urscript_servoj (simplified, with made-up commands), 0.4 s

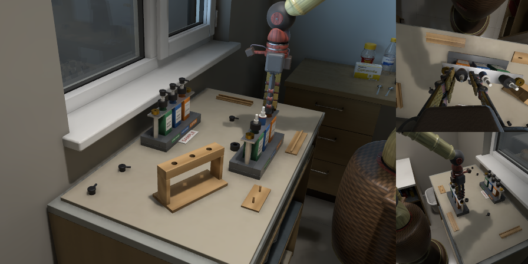R joints -20 -5 26 111 0 48 166, 440 150 171, 0 0 -100, -56 83 0, 40. Torso joints 167. Base. Camera -242 1075 655, 66 -59 -47, -66 -75 3
servoj([-0.3499, -0.0862, 0.4462, 1.9450, -0.0028, 0.8347, 2.9037])
rq_move(178)
set_torso([0.167])
set_base([0.000, 0.000, 0.0000])

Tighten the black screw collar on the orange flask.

servoj([-0.3452, -0.0856, 0.4480, 1.9424, 0.0043, 0.8381, 2.1910])
